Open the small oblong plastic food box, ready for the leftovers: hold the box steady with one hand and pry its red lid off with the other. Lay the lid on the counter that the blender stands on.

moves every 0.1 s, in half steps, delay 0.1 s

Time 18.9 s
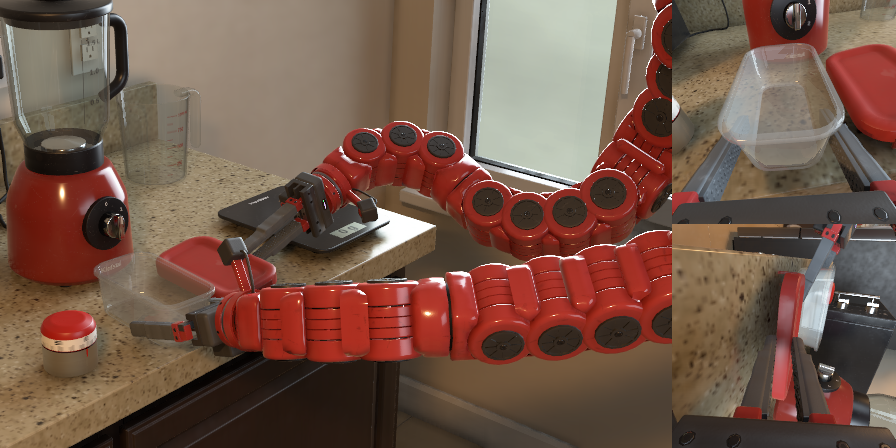C523 R472656595435535432476406475016e558647619 L448660560434534567571500571077e544631510

R502498500
hold
hold
R502498500500500498512 L504498501500500500510
hold
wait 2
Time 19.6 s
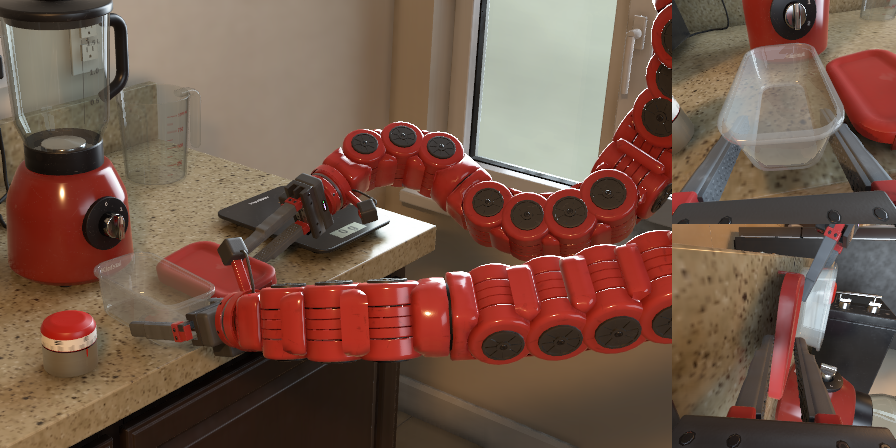C523 R472656595435536432475407475028e558647619 L448661560434534567571500571080e544631510

L507496497
L512494492
L522494482
R504496503 L533490468
R509494506 L547488456
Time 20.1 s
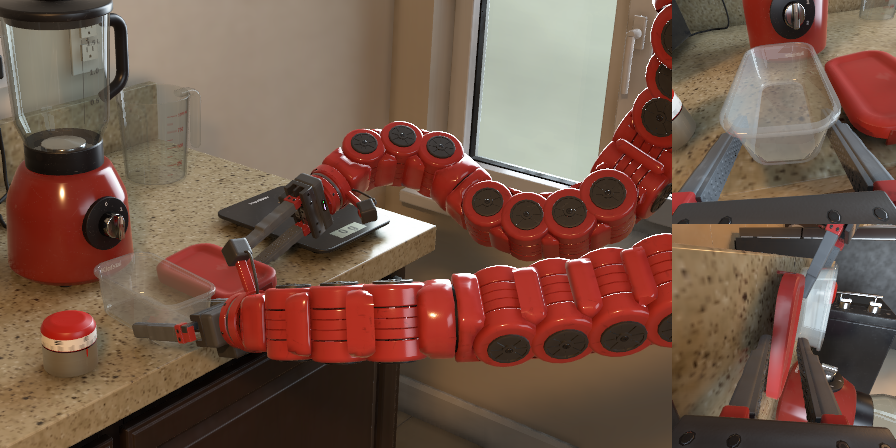C523 R472656595436536432475407475028e558647619 L450660559434534567571500571080e545631510

R514490513 L558482444
R523486519 L565478439
R530478526 L563472437e551514500
R532466533 L553474447e537512509
R533450537 L535486468e519508506
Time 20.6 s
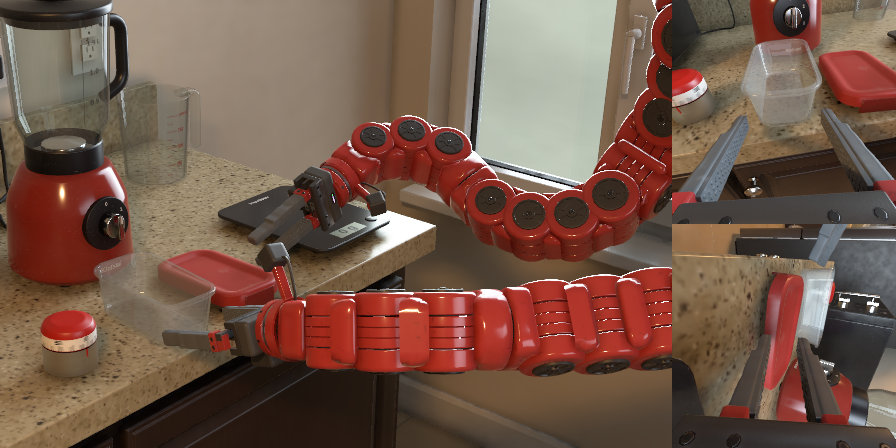C523 R476654598436536433475407475028e559647620 L461656547433534566570500571080e556633507

R528450532
R519466520
hold
R504492503
hold
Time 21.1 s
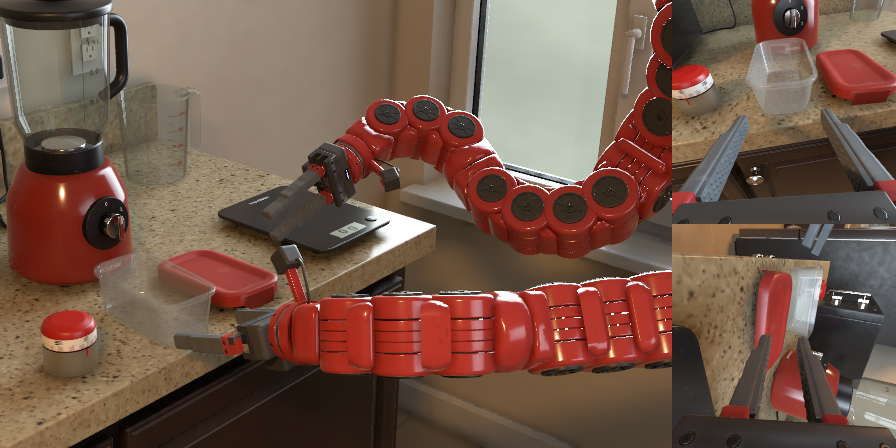C523 R480648603436536433475407474028e559644623 L464656544434534567571500571080e559634508

L504496501
R502496500
hold
R504494501500500502540 L504494499
R512482511500500502540 L512480490e498502510
R520466520500500500540 L522464480e500502520
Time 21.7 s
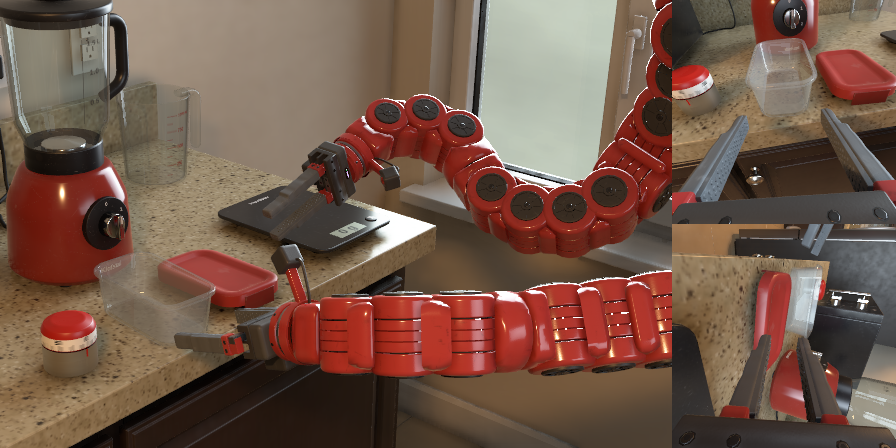C523 R480647603436536432475407474028e559643623 L464655544434534567571500571080e559634509

R527446530500500500540e499492538 L529450475e499502526
R529436528e500500563 L532440474e497502516
R526438521e500504571 L527438479e493498503
R521446516e500498563 L520446483e495496493
R514464511e498496540 L512460492e494496491
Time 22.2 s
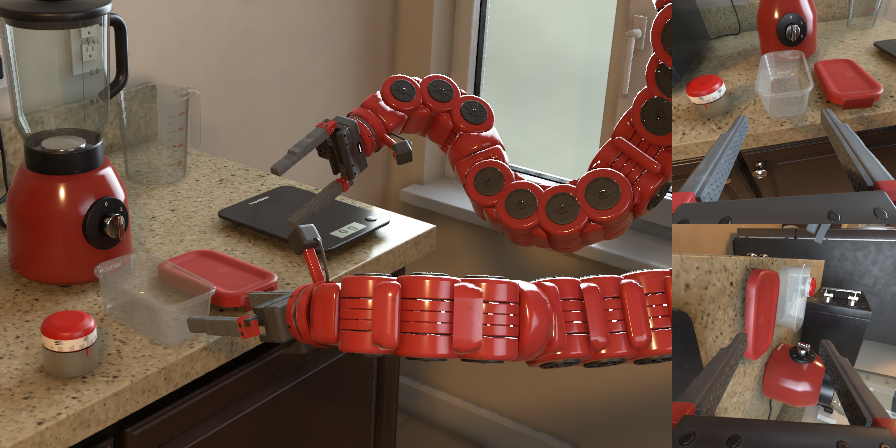C523 R484638608435536433475407474079e559642631 L469646539433534566570500571080e559635513

R507480505e500498522
R504492501
L504498503
hold
hold
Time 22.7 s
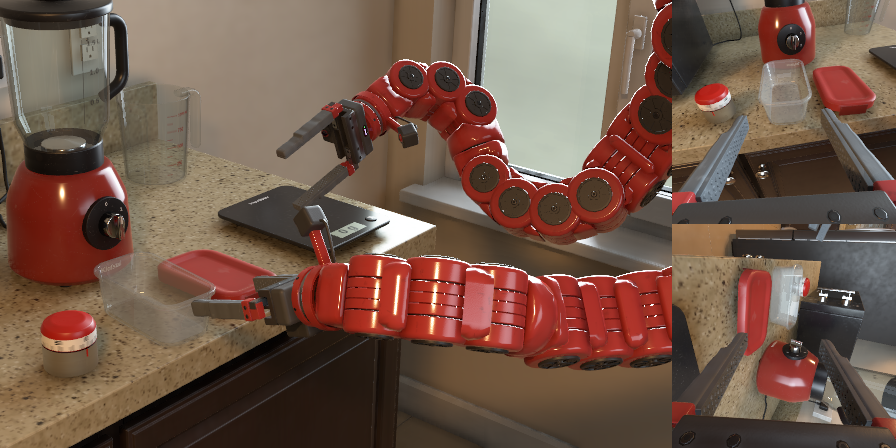C523 R486633610435536432475407474079e559642636 L470642538434534567571500571080e559634512

hold
hold
hold
hold
hold
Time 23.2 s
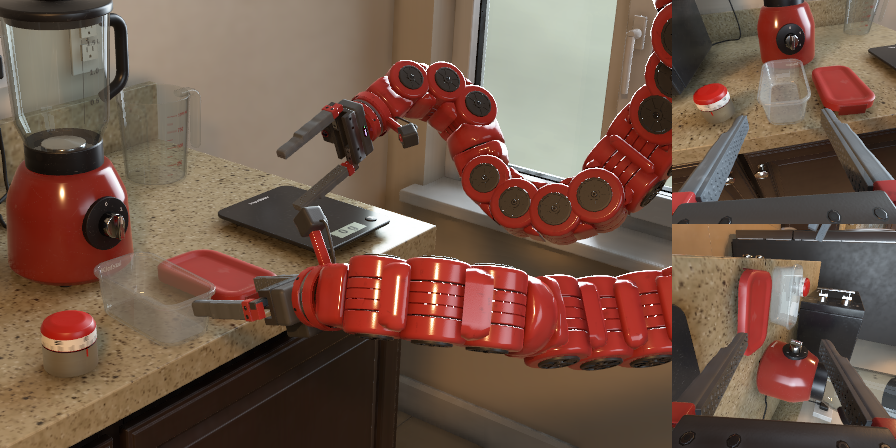C523 R486633610435536432475407475079e559642636 L470642538434534567571500571080e559634513

hold
hold
hold
hold
hold
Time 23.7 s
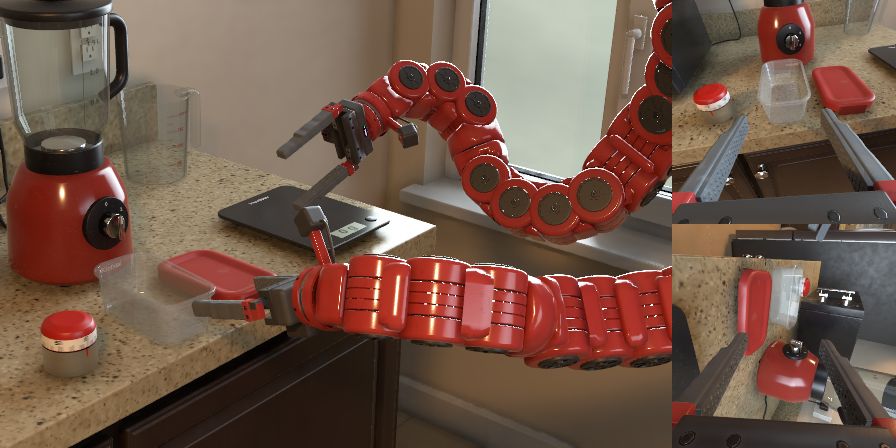C523 R486633610435536432475407475079e559642636 L470642538434534567571500571080e559634513

done
